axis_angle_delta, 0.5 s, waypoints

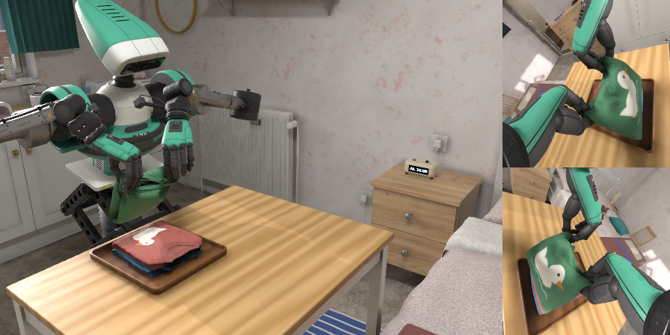R 447 -267 202, 1 0 -100, 74 67 0, 0, tips 16 38 124, 22 55 127, 4 48 125, -12 47 122, -28 49 109. L 457 -137 198, -1 -1 -100, -69 72 0, 2, tips 16 -38 125, 22 -56 127, 5 -54 127, -12 -47 122, -28 -49 109. Base. Camera 1339 -851 604, -61 71 -33, 76 65 -2

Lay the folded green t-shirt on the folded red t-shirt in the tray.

right position: 3.7 -0.8 -10.2; rotation: 0.70 0.71 0.14 0.1; thumb: 0.5 4.1 -2.4; index: -0.3 -2.9 -1.4; middle: 0.2 -1.1 -0.7; little: 0.0 0.0 0.0
left position: 3.5 -0.7 -9.7; rotation: -0.07 0.91 -0.40 0.1; gripper: 0.0; thumb: 0.5 -4.4 -2.6; index: -0.3 2.9 -1.4; middle: 0.0 1.6 -0.9; ring: 0.0 0.0 0.0; little: 0.0 0.0 0.0
base: 0.0 0.0 0.0
